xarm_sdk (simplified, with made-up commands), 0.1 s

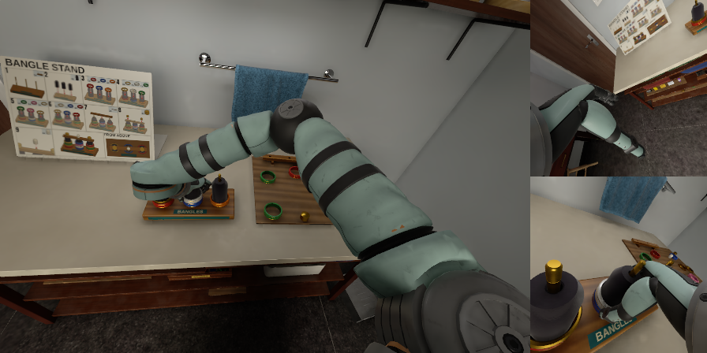R 610 -175 55, 28 2 -96, 17 -98 3, 53, tips 13 8 105, 17 73 105, 4 73 105. L 337 401 305, 0 0 -100, -100 0 0, 81, tips 13 10 103, 18 -89 104, 3 -90 105. Base. Head -37 31. Camera 189 -52 520, 55 -51 -66, -58 -80 14
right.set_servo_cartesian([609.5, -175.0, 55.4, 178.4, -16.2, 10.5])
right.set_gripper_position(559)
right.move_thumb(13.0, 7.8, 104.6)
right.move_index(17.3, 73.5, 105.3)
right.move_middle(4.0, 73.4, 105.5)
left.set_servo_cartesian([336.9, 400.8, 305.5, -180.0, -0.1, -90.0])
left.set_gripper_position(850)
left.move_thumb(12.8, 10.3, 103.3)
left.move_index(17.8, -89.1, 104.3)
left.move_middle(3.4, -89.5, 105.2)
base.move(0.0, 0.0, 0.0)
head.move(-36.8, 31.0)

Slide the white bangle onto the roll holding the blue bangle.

right.set_servo_cartesian([609.5, -175.4, 56.2, 178.4, -16.2, 10.5])
right.set_gripper_position(583)
right.move_thumb(13.0, 6.3, 104.6)
right.move_index(17.2, 74.2, 105.3)
right.move_middle(4.1, 74.8, 105.5)
left.set_servo_cartesian([336.8, 400.9, 305.5, -179.9, 0.0, -90.0])
base.move(-0.1, 0.0, 0.0)
head.move(-36.7, 31.0)
